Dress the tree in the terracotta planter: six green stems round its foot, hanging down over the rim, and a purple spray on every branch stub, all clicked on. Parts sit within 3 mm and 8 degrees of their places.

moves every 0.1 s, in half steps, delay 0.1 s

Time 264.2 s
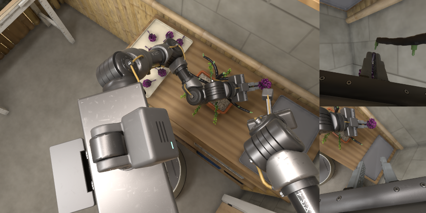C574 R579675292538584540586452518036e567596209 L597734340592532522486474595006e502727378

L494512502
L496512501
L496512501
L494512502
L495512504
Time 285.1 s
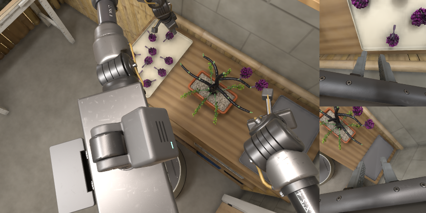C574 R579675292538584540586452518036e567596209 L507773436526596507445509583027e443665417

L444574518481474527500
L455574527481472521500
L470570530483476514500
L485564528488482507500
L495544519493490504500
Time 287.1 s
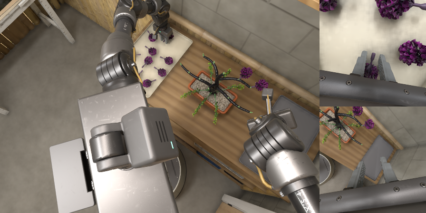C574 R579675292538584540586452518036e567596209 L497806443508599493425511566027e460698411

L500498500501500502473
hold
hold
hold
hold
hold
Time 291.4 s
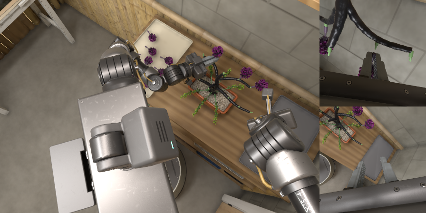C574 R579675292538584540586452518036e567596209 L556734375591509541458514589007e447731385

L502514499
L499512498
L499512498
L500512497
L500514497
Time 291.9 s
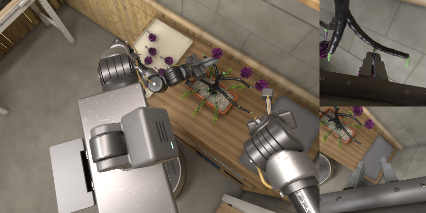C574 R578675292538584540586452518036e567596209 L556737374591509541458514589007e446731384

L500514497
L500516497498500501500
L500522497
L499526496
L503502503500500500500
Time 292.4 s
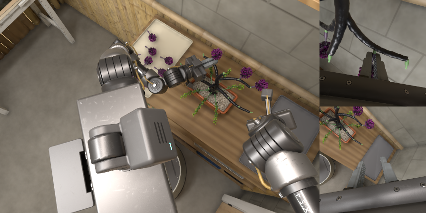C574 R578675292538583540586452518036e567596209 L556738374591507542457515589007e446732383

L501502502498500504500
hold
hold
hold
hold
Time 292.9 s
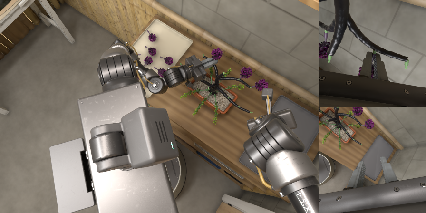C574 R578675292538584540586452518036e567596209 L556738374591508542457515589007e446732383

L503500500500500503500
hold
L501498502
L501496502
L501496502498500501500
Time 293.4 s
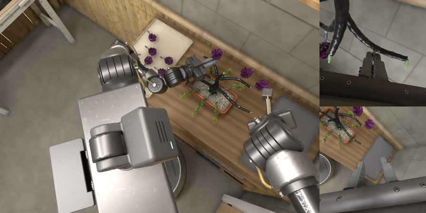C574 R578675292538584540586452518036e567596209 L556738374590509542457515589007e446732383

hold
hold
L500500500
hold
hold
hold
L500500500500500500520
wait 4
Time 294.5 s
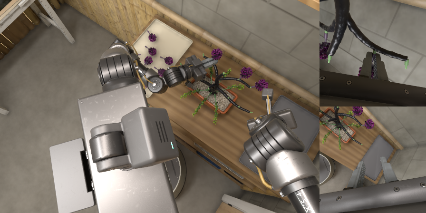C574 R579675292538584540586452518036e567596209 L556738374590510541457515589007e446732384

hold
hold
hold
L499498498
L477496488
L449492480
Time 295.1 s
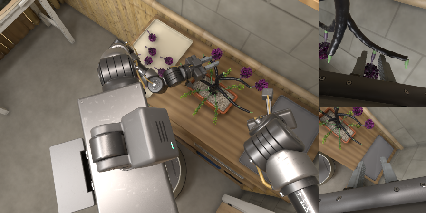C574 R579675292538584540586452518036e567596209 L556738374590510542457515589027e446732384

L426500486505506506500
L417510507510514512500
L423526533517522520500
L433536554518526524500
L446540566517526527500
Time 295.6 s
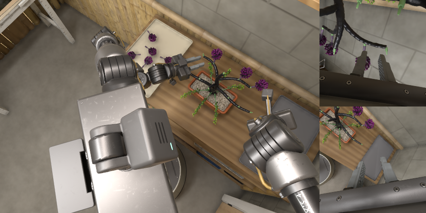C574 R578675292538583540586452518036e567596209 L539740375593515533466505594027e433720391

L450542571517526527500
L451542575519526529500
L451542575517526530500
L450544578517524530500
L450546578517524530500
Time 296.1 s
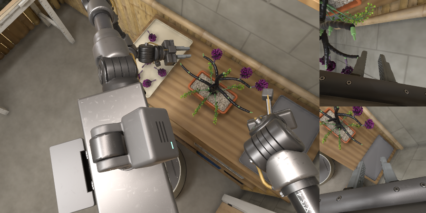C574 R579675292538584540586452518036e567596209 L526750392593533516488485598027e433685411

L449546579516524531500
L449544579516524531500
L449544579516522531500
L449544576517522533500
L448544578517522533500
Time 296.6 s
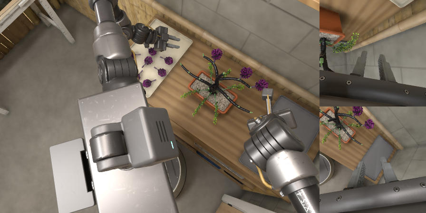C574 R579675292538584540586452518036e567596209 L514761411584554505513472595027e439665416

L448544575517522533500
L447542573517522533500
L447542573517522533500
L445540572515522534500
L444540567515522534500
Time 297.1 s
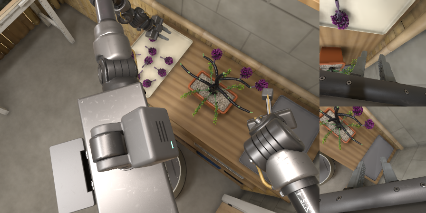C574 R579675292538584540586452518036e567596209 L502771430567574499538466586027e441659417

L445538565517522533500
L445538562516522531500
L444538560517520533500
L442538556517520533500
L441536552517522533500
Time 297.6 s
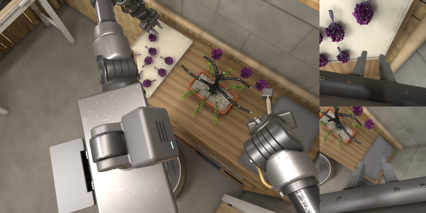C574 R579675292538584540586452518036e567596209 L488781445545589500561470573027e441662417

L442536549517522533500
L442536543516520531500
L446536538514518530500
L453536529512516527500
L464536522511514522500
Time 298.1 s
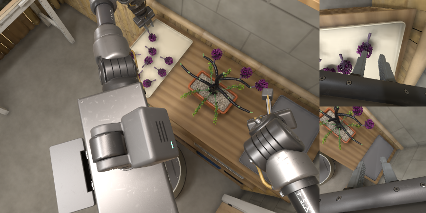C574 R579675292538584540586452518036e567596209 L475789456522597506579479557027e439672415

L478526511507510515500
L490512503
hold
hold
hold
hold
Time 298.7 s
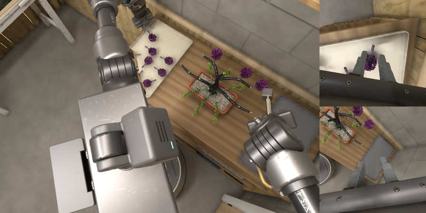C574 R579675292538584540586452518036e567596209 L471794458514599509584484552027e440679414

L504520502
L507540502500498500500
L509550498499496498500
L508540501
L506532501
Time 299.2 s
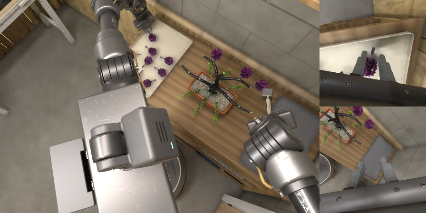C574 R579675292538584540586452518036e567596209 L472801458514599508583483553027e441686413

L504526502
L503522500
L503518500
hold
L500504500
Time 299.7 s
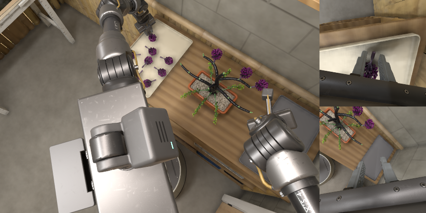C574 R579675292538584540586452518036e567596209 L473806458514599508583483553027e444694411

hold
L500498500500500500473
hold
L500500500
hold
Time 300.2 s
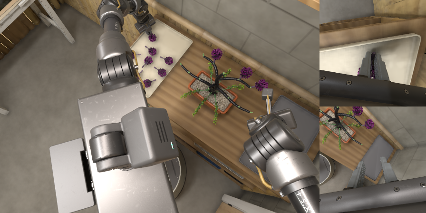C574 R579675292538584540586452518036e567596209 L473806458514599508583483553007e444694411

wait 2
L500486500
L500462497
L508438491496496495500
L525426474490488485500
L542430460484482477500
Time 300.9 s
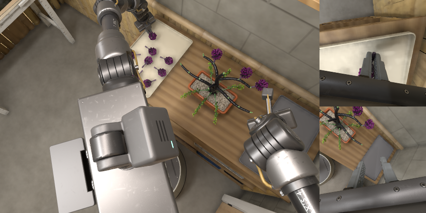C574 R579675292538584539586452518036e567596209 L473801458515599508582483554007e441688412

L553436448478478471500
L556446445477476470500
L556452445477476470500
L554456447478476471500
L553454445477474470500
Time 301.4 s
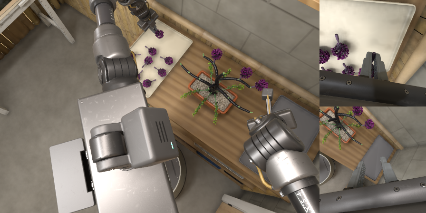C574 R579675292538584540586452518036e567596209 L483787448533595499569477569007e439669416

L553454445479472468500
L553456448480474470500
L551458449480474470500
L550458450480474470500
L550456450482472469500
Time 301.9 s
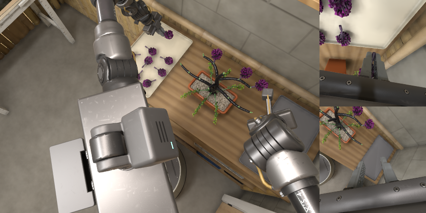C574 R579675292538584540586452518036e567596209 L496777435555583493546476585007e442660417

L550456450483472470500
L548458452483472470500
L548458452483472470500
L548456452483474467500
L547456453484474469500
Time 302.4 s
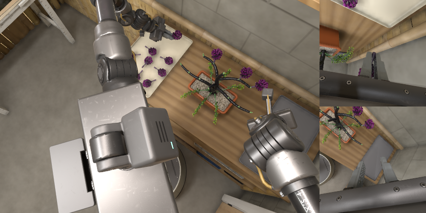C574 R579675292538584540586452518036e567596209 L509766422577564498517483597007e442660417

L545458454484474469500
L545458454483472470500
L544456456483472470500
L544456456484472469500
L544456456484474469500
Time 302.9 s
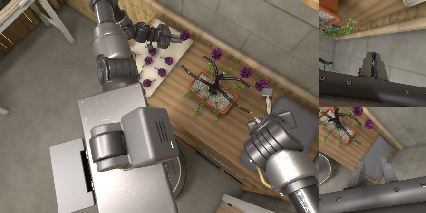C574 R579675292538584540586452518036e567596209 L520755412589544509492495600007e438668416

L542458457484474469500
L541458458484474469500
L538458458485474466500
L538458458485474466500
L538460458486474468500
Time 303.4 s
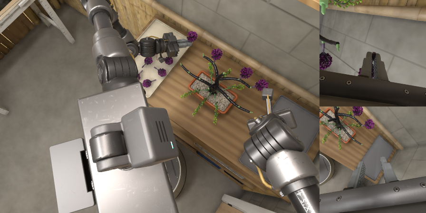C574 R579675292538584540586452518036e567596209 L530745401594522526471513595007e432686410

L538460461486474468500
L533464462487476469500e506616435
L529470466487478472500
L525478471491482476500
L522486474492486481500
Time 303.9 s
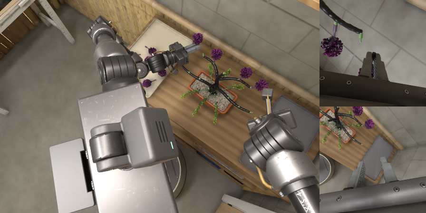C574 R579675292538584540586452518036e567596209 L539736392590502543458533585007e431713396

L518496477494490484500
L513502484497494490500e507544458
hold
hold
L500500500500500500500
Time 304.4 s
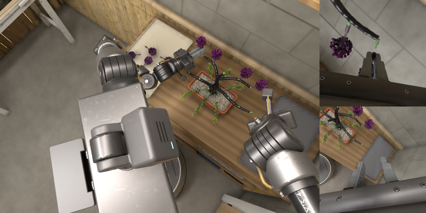C574 R579675292538584540586452518036e567596209 L543735388586494551456542580007e433727385

hold
hold
L500504497
L502508496
L502512493
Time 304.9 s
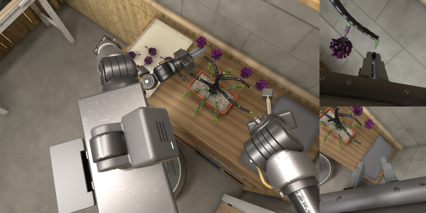C574 R579675292538584540586452518036e567596209 L543736388586494551456541579007e433727384

L503512495
L503512495
L503510495498500501500
L503512495
L503512495
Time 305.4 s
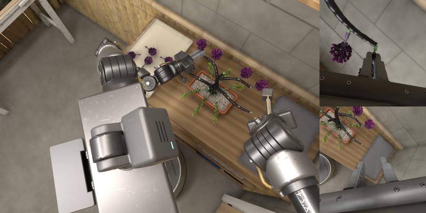C574 R579675292538584540586452518036e567596209 L543738386586495551456542579007e434729383

L502512496
L502514493
L504518492
L505522491
L503500500500500500500
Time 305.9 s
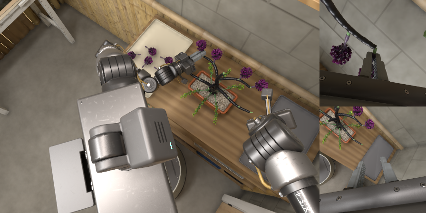C574 R578675292538584540586452518036e567596209 L544739386585493552456542579007e434730381

L500502500498502504500
hold
hold
hold
hold
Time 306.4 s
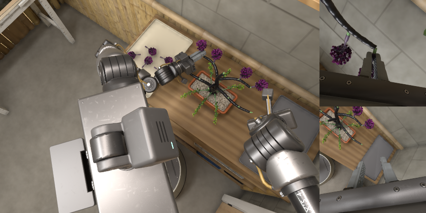C574 R579675292538584540586452518036e567596209 L544739386586494551455542579007e434730381

hold
L499500498498502501500
L499498498
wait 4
L497496500
hold
hold
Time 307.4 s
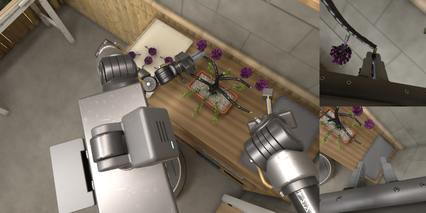C574 R579675292538584540586452518036e567596209 L544739386586495551456542579007e434730382

L499498498
hold
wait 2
L499498498500500500520
hold
hold
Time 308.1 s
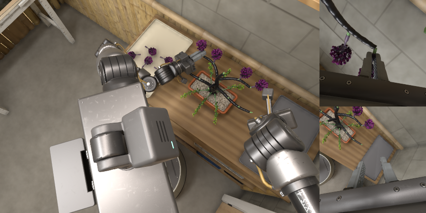C574 R579675292538584540586452518036e567596209 L544739386586495551456542579007e434730382

hold
hold
L500502500
L491502495
L463500481e465500483
L440502472501502504500e438488479
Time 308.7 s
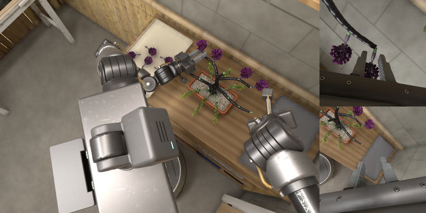C574 R579675292538584540586452518036e567596209 L543739386586495551456542579027e433730382

L429508481506508513500e430460504
L434514503511514522500
L444522521514518530500
L454528533513520534500
L460532539513520534500
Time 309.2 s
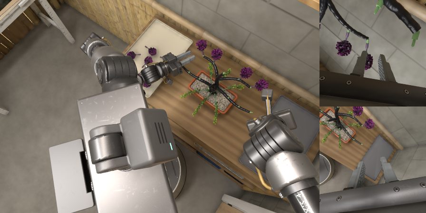C574 R578675292538584540586452518036e567596209 L529742384590504544457532585027e420718386

L461534541513520534500
L460536539513520534500
L458540540513522534500
L458544543511522535500
L459548545511520535500
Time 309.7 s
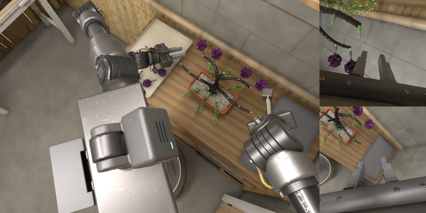C574 R578675292538584540586452518036e567596209 L519750393592526529467512594027e422692404

L460550546511520535500
L459554545513522534500
L459556545513522534500
L456556544511522535500
L453556544511522535500
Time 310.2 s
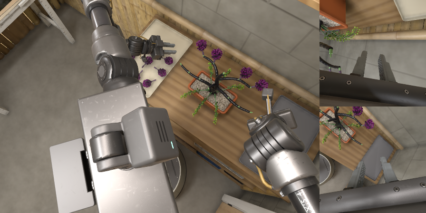C574 R579675292538584540586452518036e567596209 L509763404586548517484495599027e432674413

L455556543511522535500
L455556540511522535500
L454552538513522534500
L453546534511522532500
L452542533513520534500
